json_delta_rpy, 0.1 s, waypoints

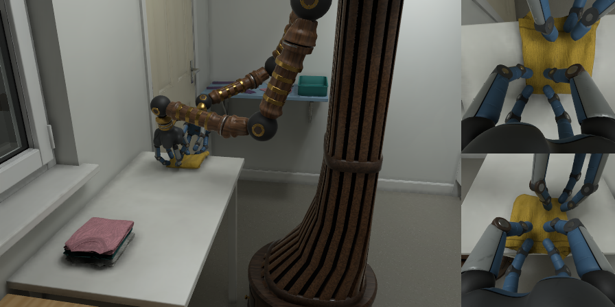R 575 -57 835, 1 82 -57, 71 -41 -57, 38, tips 0 -29 179, 28 0 179, 0 29 179, -29 0 179. L 624 49 831, -2 -34 -94, -75 -61 24, 38, tips 0 29 178, 29 0 179, 0 -29 179, -29 0 179. Base. Camera 82 1592 1521, 17 -91 -38, -98 -18 -1

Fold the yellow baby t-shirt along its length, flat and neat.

{"right": {"position": {"x": -0.5, "y": -0.2, "z": -5.4}, "rotation": {"roll": -0.2, "pitch": 0.1, "yaw": -0.1}, "grip": 0.26, "thumb": {"thumb_x": 0.0, "thumb_y": -0.6, "thumb_z": 0.3}, "index": {"index_x": 0.8, "index_y": -0.1, "index_z": 0.3}, "middle": {"middle_x": -4.6, "middle_y": 11.3, "middle_z": 3.7}, "ring": {"ring_x": -5.9, "ring_y": 3.1, "ring_z": 1.9}}, "left": {"position": {"x": -1.1, "y": 0.3, "z": 21.1}, "rotation": {"roll": 0.0, "pitch": -0.2, "yaw": -0.1}, "grip": 0.22, "thumb": {"thumb_x": 0.0, "thumb_y": 0.1, "thumb_z": 0.0}, "index": {"index_x": 0.0, "index_y": 0.0, "index_z": -0.1}, "middle": {"middle_x": -0.9, "middle_y": -4.5, "middle_z": 1.7}, "ring": {"ring_x": -8.0, "ring_y": -4.0, "ring_z": 3.0}}, "base": {"forward": 0.0, "left": 0.5, "turn_left": 0.0}}
